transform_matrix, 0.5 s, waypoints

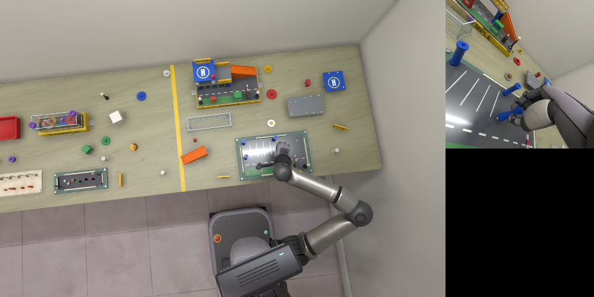R 465 -173 75, 1 -3 -100, 92 -38 2, 6, tips 12 30 105, 20 48 105, 5 49 105, -8 37 46. Base. Camera 306 78 1319, 16 -2 -99, -12 -99 0
matrix: 0.383 0.924 0.008 0.465 0.923 -0.382 -0.031 -0.173 -0.026 0.019 -0.999 0.075; gripper: 0.006; thumb: 0.012 0.030 0.105; index: 0.020 0.048 0.105; middle: 0.005 0.049 0.105; ring: -0.008 0.037 0.046
base: 0.000 0.000 0.000

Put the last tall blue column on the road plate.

matrix: 0.383 0.924 0.009 0.462 0.924 -0.383 -0.018 -0.171 -0.013 0.015 -1.000 0.068; gripper: 0.000; thumb: 0.013 0.041 0.101; index: 0.019 0.042 0.103; middle: 0.005 0.044 0.103
